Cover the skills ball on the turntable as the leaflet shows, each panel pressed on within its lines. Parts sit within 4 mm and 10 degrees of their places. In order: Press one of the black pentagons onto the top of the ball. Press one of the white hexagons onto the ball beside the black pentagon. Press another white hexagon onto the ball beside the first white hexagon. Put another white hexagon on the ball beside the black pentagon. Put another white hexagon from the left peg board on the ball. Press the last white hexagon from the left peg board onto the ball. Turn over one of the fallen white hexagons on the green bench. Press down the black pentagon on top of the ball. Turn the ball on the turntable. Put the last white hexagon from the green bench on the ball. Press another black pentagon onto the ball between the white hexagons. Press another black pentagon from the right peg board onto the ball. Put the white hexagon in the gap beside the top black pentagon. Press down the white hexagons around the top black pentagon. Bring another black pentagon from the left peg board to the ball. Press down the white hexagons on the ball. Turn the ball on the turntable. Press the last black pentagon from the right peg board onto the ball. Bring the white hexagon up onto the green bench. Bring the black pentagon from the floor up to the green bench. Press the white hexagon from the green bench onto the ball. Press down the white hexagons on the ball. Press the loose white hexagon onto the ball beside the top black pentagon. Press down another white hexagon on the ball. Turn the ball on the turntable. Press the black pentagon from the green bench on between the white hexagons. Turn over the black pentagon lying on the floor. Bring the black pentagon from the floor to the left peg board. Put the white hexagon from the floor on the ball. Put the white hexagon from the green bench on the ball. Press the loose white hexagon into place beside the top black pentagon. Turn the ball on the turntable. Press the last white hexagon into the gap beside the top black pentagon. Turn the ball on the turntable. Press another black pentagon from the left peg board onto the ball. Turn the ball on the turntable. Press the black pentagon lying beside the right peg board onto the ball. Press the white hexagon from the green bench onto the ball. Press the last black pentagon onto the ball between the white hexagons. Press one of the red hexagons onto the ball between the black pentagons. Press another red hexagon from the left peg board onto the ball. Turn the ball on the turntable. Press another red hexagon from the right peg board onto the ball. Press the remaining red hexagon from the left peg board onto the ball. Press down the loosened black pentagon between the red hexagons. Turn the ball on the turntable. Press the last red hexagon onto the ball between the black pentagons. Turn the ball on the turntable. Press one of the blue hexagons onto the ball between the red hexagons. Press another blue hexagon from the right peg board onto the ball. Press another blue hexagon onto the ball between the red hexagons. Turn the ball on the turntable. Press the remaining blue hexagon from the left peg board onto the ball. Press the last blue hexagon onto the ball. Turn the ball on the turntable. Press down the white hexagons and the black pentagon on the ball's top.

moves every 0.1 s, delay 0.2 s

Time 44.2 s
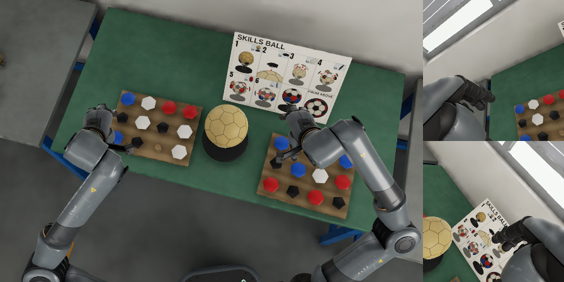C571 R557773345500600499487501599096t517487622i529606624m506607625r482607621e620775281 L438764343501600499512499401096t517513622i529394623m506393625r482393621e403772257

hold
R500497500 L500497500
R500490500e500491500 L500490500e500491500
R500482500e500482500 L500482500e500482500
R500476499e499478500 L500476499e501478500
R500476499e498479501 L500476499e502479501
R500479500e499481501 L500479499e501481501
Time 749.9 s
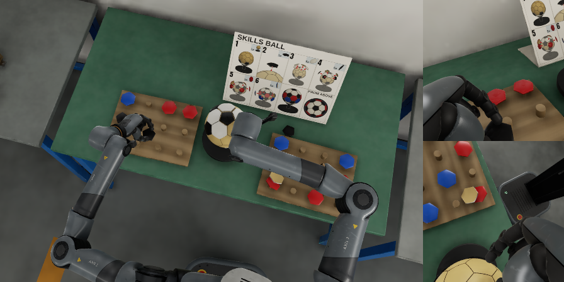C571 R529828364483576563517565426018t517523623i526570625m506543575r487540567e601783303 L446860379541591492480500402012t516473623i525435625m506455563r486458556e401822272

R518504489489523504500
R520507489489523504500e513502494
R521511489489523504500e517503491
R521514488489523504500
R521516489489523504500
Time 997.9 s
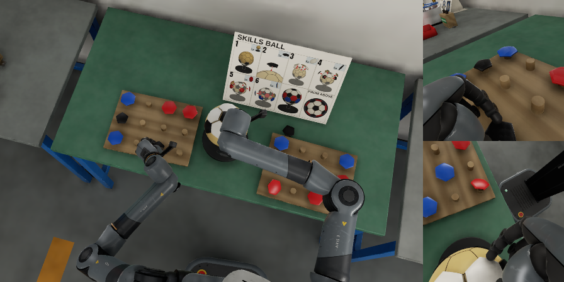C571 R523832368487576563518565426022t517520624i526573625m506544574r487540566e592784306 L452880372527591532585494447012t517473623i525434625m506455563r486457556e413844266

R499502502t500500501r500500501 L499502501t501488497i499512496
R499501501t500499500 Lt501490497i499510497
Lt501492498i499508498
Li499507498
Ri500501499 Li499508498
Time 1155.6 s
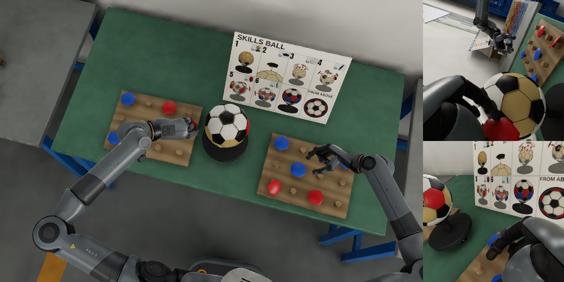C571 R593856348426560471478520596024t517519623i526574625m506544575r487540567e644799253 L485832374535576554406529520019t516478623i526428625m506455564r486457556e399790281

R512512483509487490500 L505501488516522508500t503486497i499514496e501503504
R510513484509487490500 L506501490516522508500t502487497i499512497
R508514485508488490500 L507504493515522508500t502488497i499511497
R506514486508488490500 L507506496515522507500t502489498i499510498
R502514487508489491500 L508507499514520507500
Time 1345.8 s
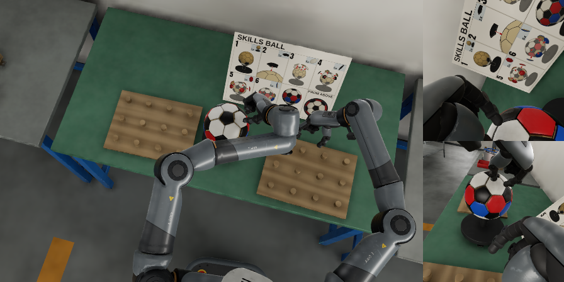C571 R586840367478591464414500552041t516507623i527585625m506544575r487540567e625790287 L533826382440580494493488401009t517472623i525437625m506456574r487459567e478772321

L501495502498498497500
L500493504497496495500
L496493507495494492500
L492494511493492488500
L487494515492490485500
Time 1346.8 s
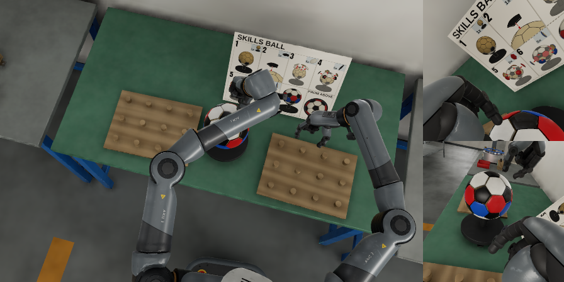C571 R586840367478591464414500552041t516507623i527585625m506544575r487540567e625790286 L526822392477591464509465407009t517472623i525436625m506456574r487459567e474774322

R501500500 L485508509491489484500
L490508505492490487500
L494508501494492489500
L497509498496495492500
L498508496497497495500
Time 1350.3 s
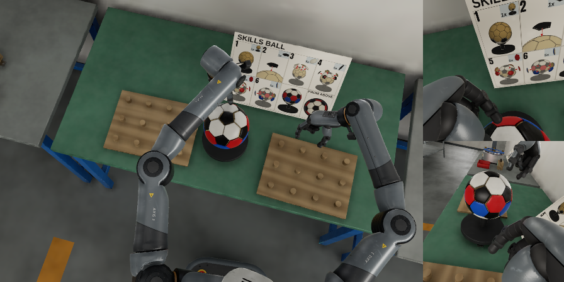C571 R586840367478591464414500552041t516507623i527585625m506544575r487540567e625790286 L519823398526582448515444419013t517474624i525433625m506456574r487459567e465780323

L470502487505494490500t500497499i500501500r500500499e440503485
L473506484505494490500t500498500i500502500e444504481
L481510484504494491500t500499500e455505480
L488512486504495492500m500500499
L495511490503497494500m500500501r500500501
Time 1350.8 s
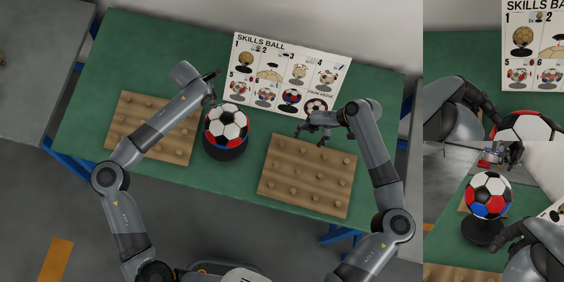C571 R585840367478591464414500552041t516507623i527585625m506544575r487540567e625790287 L505824393545580461515450415010t517472624i525435625m506456574r487459566e435781317

L501508493501498497500
L502505497500499499500
hold
L500500500
hold
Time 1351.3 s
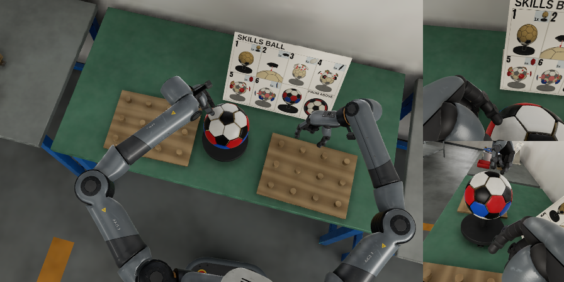C571 R586840367478591464414500552041t516507623i527585625m506544575r487540567e625790287 L503828389553578466516452414009t517472623i525436625m506456575r487459567e425783311

hold
hold
hold
L499500500
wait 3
L502502499
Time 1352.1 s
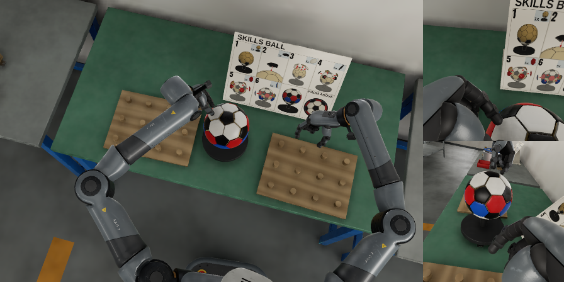C571 R586840367478591464414500552041t516507623i527585625m506544575r487540567e625790287 L503828389553578466516452414009t517472623i525436625m506456575r487459567e425783311

L503504498
L503504498500500499500
L502503499
L501503499
L502503498
L502502498
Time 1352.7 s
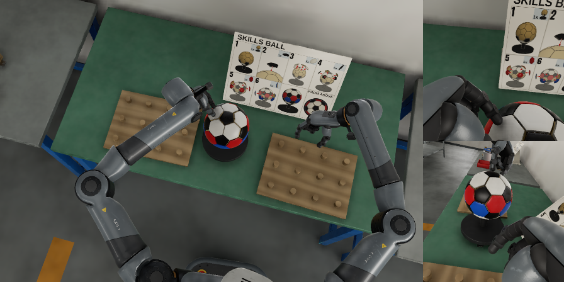C571 R586840367478591464414500552041t516507623i527585625m506544575r487540567e625790287 L504830389553577466516451414009t517472623i525436625m506456575r487459567e424784311

L503503498
L503504498
L504505497
Li500499500
hold
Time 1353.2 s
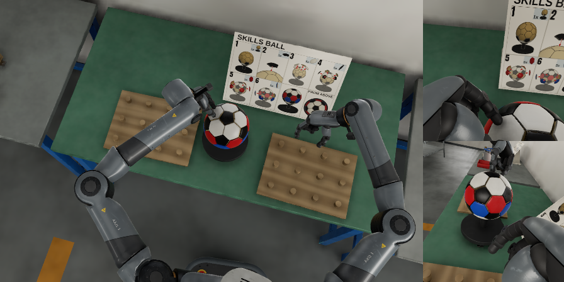C571 R585840367478591464414500552041t516507623i527585625m506544575r487540567e625790287 L504830389554578467516452414009t517472623i525436625m506456575r487459567e424784311

hold
L504506497
Lm500500499r500500499
L505506497
Lm500500498r500500498
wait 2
L503504498
L502502499
L501500499
L500499500
L500498500
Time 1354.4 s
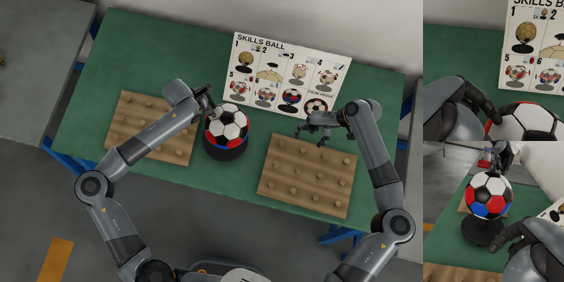C571 R586840367478591464414500552041t516507623i527585625m506544575r487540567e625790287 L504830389554577466516452414009t517472623i525435624m506456573r487459565e424785311

R499500500 L498496501
L496495502
L495495502t500501500i500499500m500500501r500500501
L496494502500500501500t500502500m500500502r500500502
L496491502501500502500i500499500
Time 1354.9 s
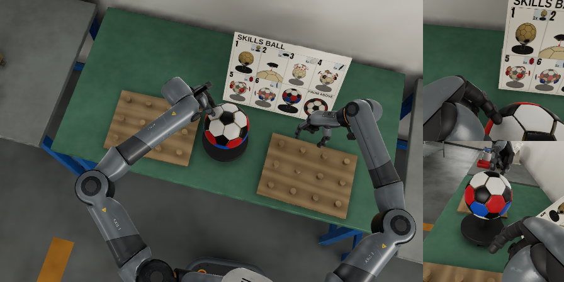C571 R586840367478591464414500552041t516507623i527585625m506544575r487540567e625790286 L504829389553577466515451414010t517472623i525435625m506456573r487459565e424784311

L499488501504501505500
L503486498507501509500
L509484494508502513500
L515483491510503515500t500497500i500502500
R502500499 L523486488512503517500t500495500i499504500
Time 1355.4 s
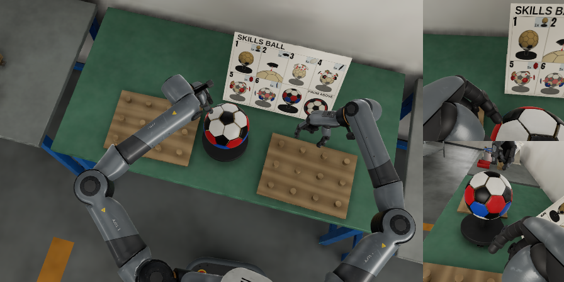C571 R585840367478591464414500552041t516507623i527585625m506544575r487540567e625790287 L502824390547583470518458411012t517474623i525434625m506456575r487459567e425781311

L526489485513503518500e517485507
L525494485511503517500t500499500i500501500m500500499r500500499
L520499487510503515500t500499500i500501500
L514504491508503512500
L509507494507502509500
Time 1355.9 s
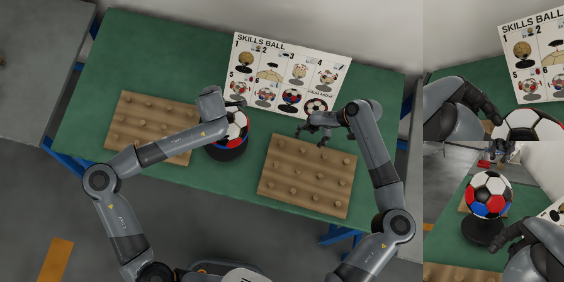C571 R586840367478591464414500552041t516507623i527585625m506544575r487540567e625790286 L512817384517598488523484404006t517469623i525437625m506456575r487459567e432774314

L506508496505501506500i500501500m500500499r500500499
L503508498502501504500m500501500r500501500
L501505499t500499500
Li500501500m500500499
L500500500500500500500m500500501r500500501
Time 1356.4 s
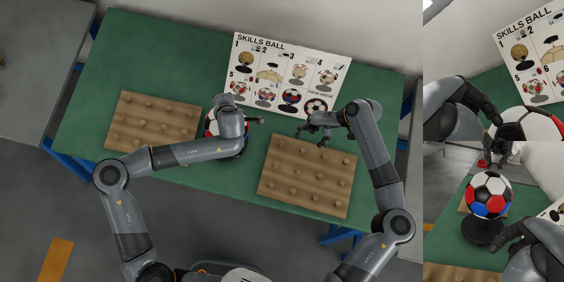C571 R586840367478591464414500552041t516507623i527585625m506544575r487540567e625790286 L517821381500600499521499402005t517469623i525438625m506456574r487460566e438774317

hold
L500500499t500501500i500499500
L499504499i500499500
L498508499
L499507500500500499500
L499505500
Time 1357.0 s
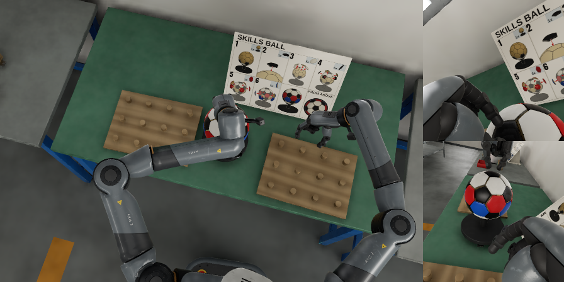C571 R586840367478591464414500552041t516507623i527585625m506544575r487540567e625790286 L516823381500600499520499402005t517469623i525438625m506457575r487460567e438774317

L499504500
L500504500
L500504500
L500505499
L500506499
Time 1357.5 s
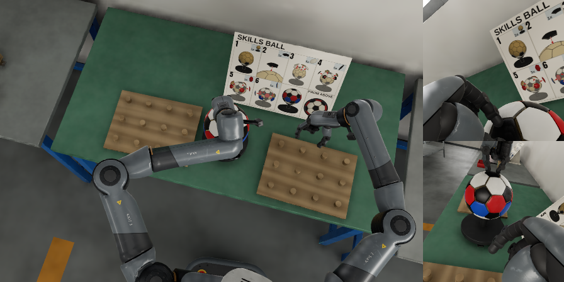C571 R586840366478591464414500552041t516507623i527585625m506544575r487540567e625790286 L516825381501600500520499402005t517469623i525439625m506457575r487460567e437776317

L500508500
hold
L500508499499501500500i500499501
hold
Lt500499500
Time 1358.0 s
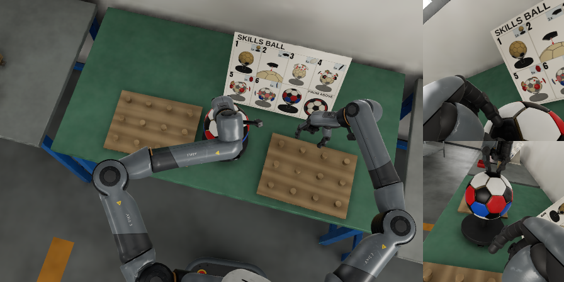C571 R586840366478591464414500552041t516507623i527585625m506544575r487540567e625790286 L516825381501600501520500402005t517469623i525439624m506457575r487460567e437776317

L500507500
L500505500
L500503500
L500501500
L500499499
L500497499i500498500
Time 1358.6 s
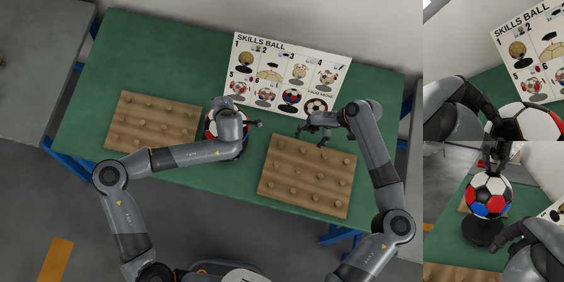C571 R586840366478591464414500552041t516507623i527585625m506544575r487540567e625790286 L516824381501600500520500402004t517469623i525439625m506457575r487460567e436776316

L500495500t500502500i500497500
L500494500i500498500e502495500
L500494500i500499500e501493499
L499493499501501500500
L498491499502503500500
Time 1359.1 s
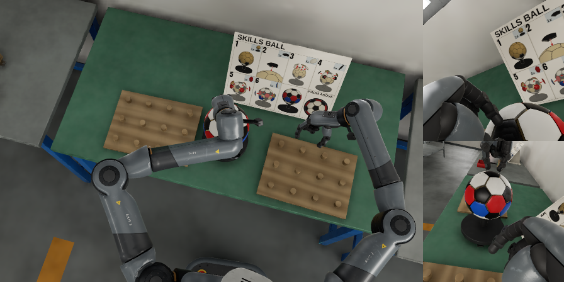C571 R586840367478591464414500552041t516507623i527585625m506544575r487540567e625790286 L516822381501600499520499402007t517470623i525436625m506457575r487460567e437775316

L497491497505507498500
L496492495507511497500t500502500i500499500
L492494493510515497500
L490496491512518496500t500501500
L488500489513521495500
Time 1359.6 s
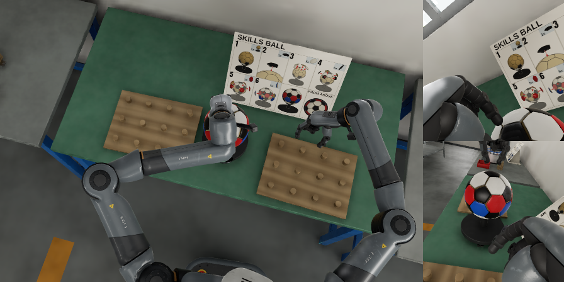C571 R586840367478591464414500552041t516507623i527585625m506544575r487540567e625790286 L515818380504600508507508401008t517471623i525436625m506457575r487460567e431774313

L486502488514523495500
L485506487515523495500
L485509487515523495500
L486511488514524495500
L488513490514523495500
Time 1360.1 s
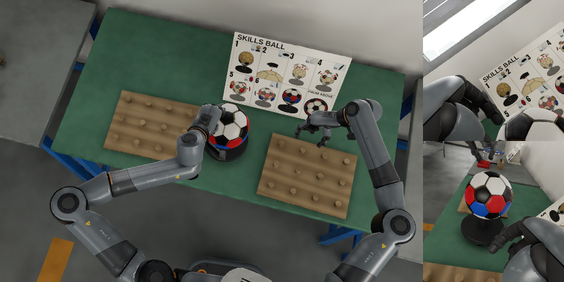C571 R586840367478591464414500552041t516507623i527585625m506544575r487540567e625790286 L508819374521593530469535411009t517472623i525435625m506457575r487460567e411778298

L492513493513521495500
L495513496510518496500
L497512499508514497500
L499510500506511498500
R500500500 L500508502504508498500
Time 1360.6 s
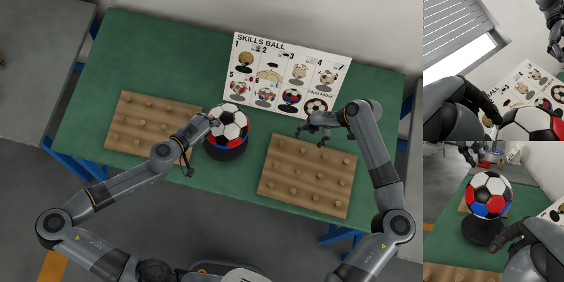C571 R586840367478591464414500552041t516507623i527585625m506544575r487540567e625790286 L504824371541582539444557440009t517472623i525435625m506457575r487460567e400785284

L501506502503505498500
L501504501
hold
L500500501500501500500
hold
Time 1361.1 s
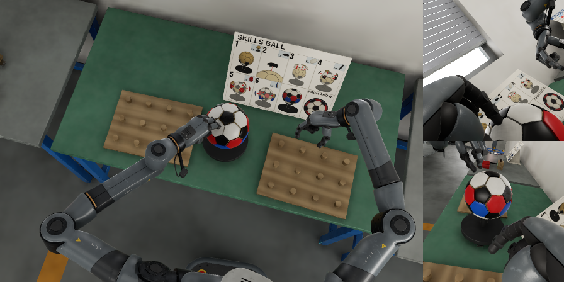C571 R586840367478591464414500552041t516507623i527585625m506544575r487540567e625790286 L504827371547579540440562449009t517472623i525435625m506457575r487460567e400797283

L500500500
hold
L501503502500499499500
L502505504
L502504504499500499500
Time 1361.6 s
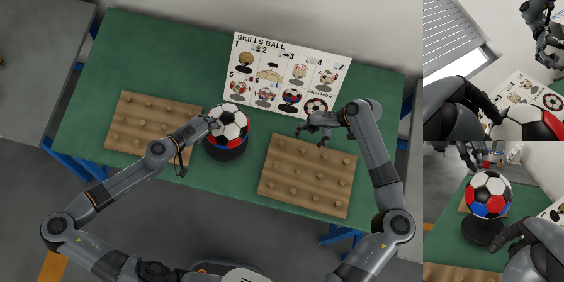C571 R586840367478591464414500552041t516507623i527585625m506544575r487540567e625790286 L504827371548579539439562450009t517472623i525435625m506457575r487460567e400797283

L502502503499500499500
L501502502
L501503501
L502504501
L502505502
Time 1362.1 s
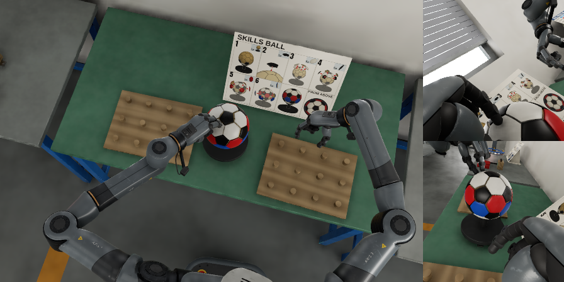C571 R586840367478591464414500552041t516507623i527585625m506544575r487540567e625790286 L505829373549578539441562449009t517472623i525436625m506457575r487460567e401800284

L503506502
L503507503
hold
hold
hold
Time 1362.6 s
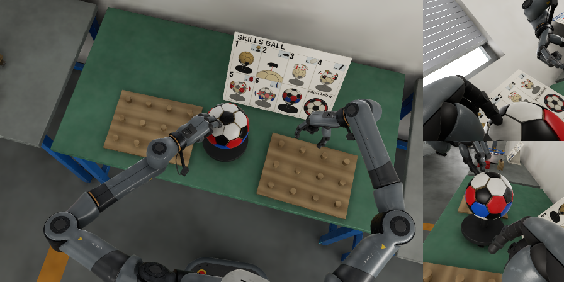C571 R585839366478591464414500551041t516507623i527585625m506544575r487540567e625790287 L505829373549578540441563449009t517472623i525436625m506457575r487460567e401801285

L501505502
L500503500t501499500
L500501500
L499500499
L498498498
R499499500 L497496498t499502500i500499500
L497496498
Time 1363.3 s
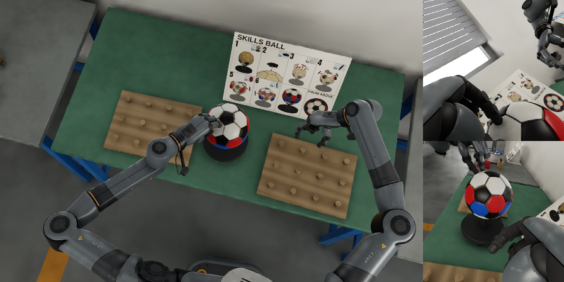C571 R586840367478591464414500552041t516507623i527585625m506544575r487540567e625790286 L505829373549578539441563449009t517471623i525435625m506457575r487460567e401800284

R499500500 L497496498i500499500
L496494497t500501500
L493492496
L489491497497501502500
L485490498494503503500t500502500i500497500
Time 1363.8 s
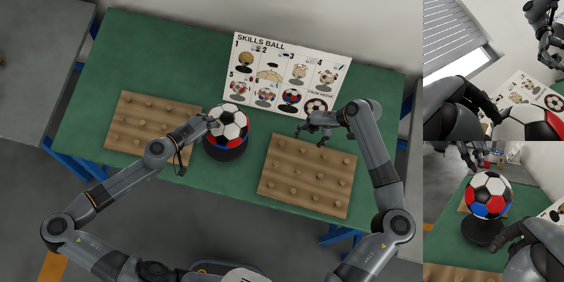C571 R585840367478591464414500552041t516507623i527585625m506544575r487540567e625790286 L504827372549578539441562449011t517473623i525434625m506457575r487460567e399797282

L481490500492504503500t500508500i501492500
R501500500 L477493503491504504500t500513500i501487500
R501500500 L469495507488505505500t500517500i501484500
L460498511485507506500i501488500
L453504514483508508500
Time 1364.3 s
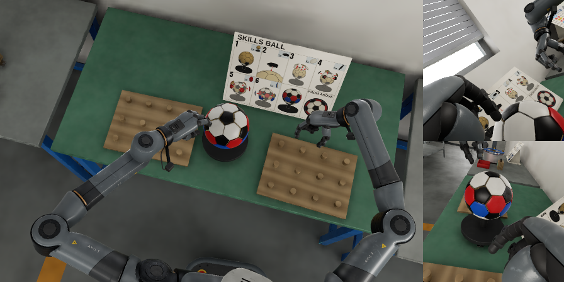C571 R586840367478591464414500552041t516507623i527585625m506544575r487540567e625790287 L495822371546584528435553446021t517480624i526427625m506457575r487460567e399781280

L450510515482508508500
L452516516482508508500
L456521517482509509500
L465522514483508508500
L475522510484507507500
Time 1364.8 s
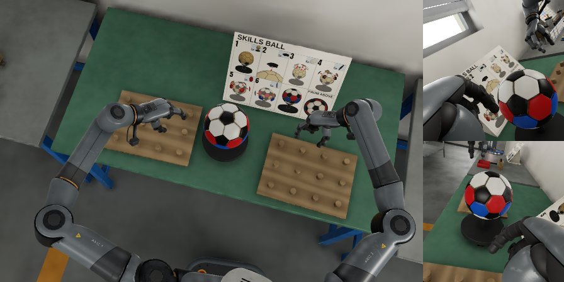C571 R585840367478591464414500552041t516507623i527585625m506544575r487540567e625790287 L470826377536593495422527444040t517492624i527415625m506457575r487460567e403778287

L485521505487506506500
L492519501490505505500
L497516498494504504500
L500511497497502502500
L501507498
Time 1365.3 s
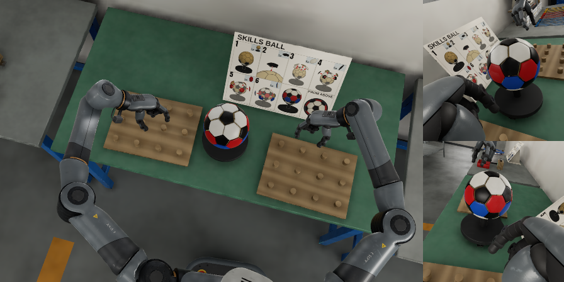C571 R586840367478591464414500552041t516507623i527585625m506544575r487540567e625790286 L457837381523591466413503451040t517492624i527415625m506457575r487460567e414784302

hold
L500500500
hold
hold
hold
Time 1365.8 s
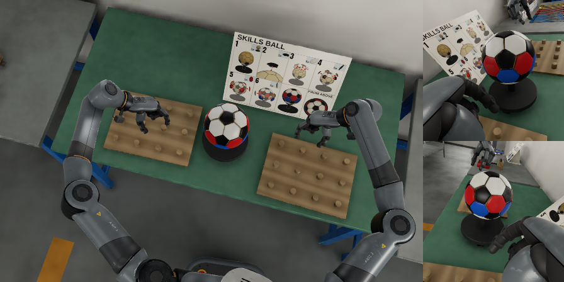C571 R586840367478591464414500552041t516507623i527585625m506544575r487540567e625790287 L456840380521591463412500452040t517492624i527415625m506457575r487460567e415785303

hold
hold
hold
hold
hold
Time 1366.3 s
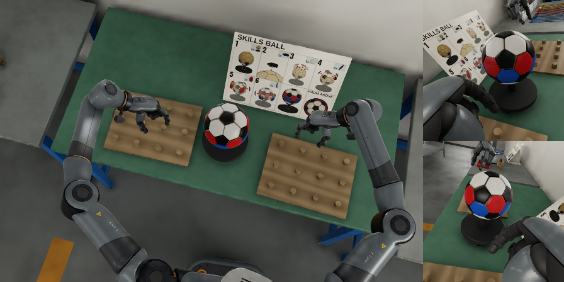C571 R586840367478591464414500552041t516507623i527585625m506544575r487540567e625790287 L456840380521591463412500452040t517492624i527415625m506457575r487460567e415785303

done
